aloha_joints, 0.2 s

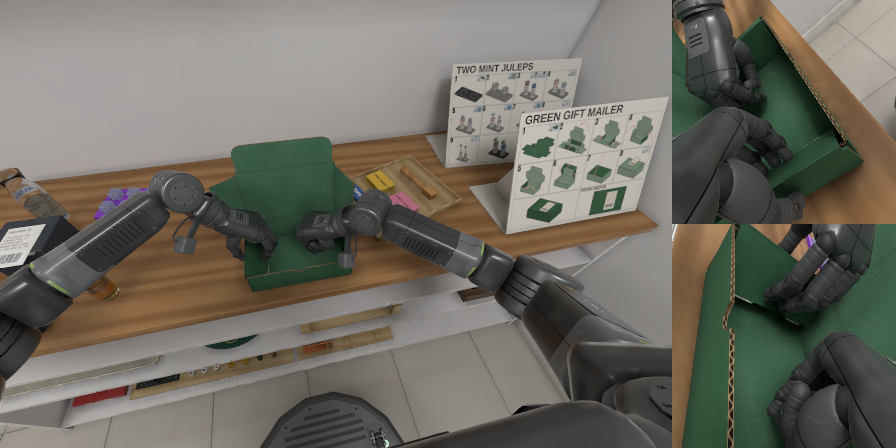R joints 44 32 -57 98 57 -52 -15, 482 -42 813, 15 9 -99, 45 88 14, 0, tips 21 44 80, 19 37 119, 6 43 75, -10 41 66, -22 39 60. L joints 61 34 -65 88 85 -72 -45, 468 95 848, 0 11 -99, 0 99 11, 33, tips 15 -26 124, 21 -72 125, 4 -75 125, -12 -71 122, -28 -73 109. Torso joints 298. Base. Head -12 48. Camera 85 -16 1384, 63 -14 -77, -21 -98 1
[1.057, 0.586, -1.133, 1.537, 1.487, -1.260, -0.788, 0.34, 0.015, -0.026, 0.124, 0.021, -0.072, 0.125, 0.004, -0.075, 0.125, -0.012, -0.071, 0.122, -0.028, -0.073, 0.109, 0.760, 0.559, -0.987, 1.702, 0.992, -0.899, -0.269, 0.00, 0.021, 0.044, 0.080, 0.019, 0.037, 0.119, 0.006, 0.043, 0.075, -0.010, 0.041, 0.066, -0.022, 0.039, 0.060, 0.298, 0.000, 0.000, 0.000, -0.207, 0.839]

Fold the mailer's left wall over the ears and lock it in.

[1.081, 0.558, -1.172, 1.525, 1.433, -1.295, -0.746, 0.27, 0.015, -0.029, 0.123, 0.021, -0.069, 0.125, 0.004, -0.073, 0.125, -0.012, -0.068, 0.122, -0.028, -0.070, 0.109, 0.748, 0.559, -0.993, 1.692, 0.986, -0.890, -0.275, 0.00, 0.021, 0.044, 0.081, 0.017, 0.045, 0.123, 0.006, 0.043, 0.075, -0.010, 0.040, 0.067, -0.022, 0.039, 0.060, 0.297, 0.000, 0.000, 0.000, -0.207, 0.839]
